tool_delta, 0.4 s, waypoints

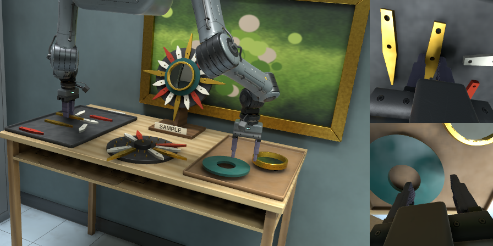R 252 481 1284, 0 100 0, 98 0 -21, 65. L -498 522 1747, 0 100 0, 40 0 92, 23. Base. Camera 1358, 2 28 96, 100 -9 0

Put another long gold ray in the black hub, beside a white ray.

R500500500 L471491466500500531490 B500500500
